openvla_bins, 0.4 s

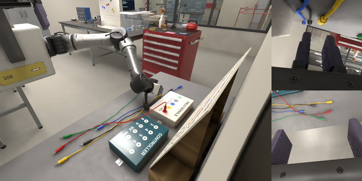R -272 -153 326, 32 91 26, -67 41 -62, 94. L 130 -3 788, 63 16 76, -70 -28 65, 22. Camera 481, 0 -83 -55

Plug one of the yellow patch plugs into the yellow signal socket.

128 128 128 128 128 128 255 128 140 136 124 126 127 52
